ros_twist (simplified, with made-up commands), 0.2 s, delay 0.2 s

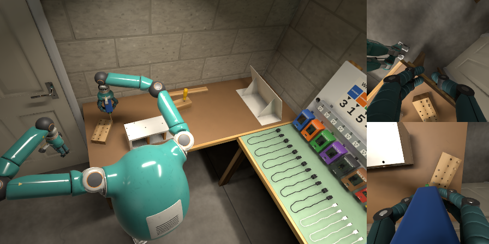R 527 22 217, 0 -2 -100, 17 99 -2, 35, tips 0 -26 145, 12 25 147, -12 27 146. L 358 337 177, 1 0 -100, 84 54 1, 14, tips 0 16 146, 12 -15 147, -12 -15 147. Base. Camera -427 189 1234, 50 -40 -77, -50 -86 12

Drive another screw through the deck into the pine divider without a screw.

right_twist: {linear: {x: 0.017, y: 0.020, z: -0.030}, angular: {x: 0.00, y: 0.00, z: 0.00}}
right_gripper: {position: 0.021}
right_thumb: {thumb_x: 0.000, thumb_y: 0.000, thumb_z: 0.000}
right_index: {index_x: 0.000, index_y: 0.000, index_z: 0.000}
right_middle: {middle_x: 0.000, middle_y: 0.000, middle_z: 0.000}
left_twist: {linear: {x: 0.000, y: 0.000, z: 0.000}, angular: {x: 0.00, y: 0.00, z: 0.00}}
left_gripper: {position: 0.014}
left_thumb: {thumb_x: 0.000, thumb_y: 0.000, thumb_z: 0.000}
left_index: {index_x: 0.000, index_y: 0.000, index_z: 0.000}
left_middle: {middle_x: 0.000, middle_y: 0.000, middle_z: 0.000}
cmd_vel: {linear: {x: 0.000, y: 0.000}, angular: {z: 0.00}}
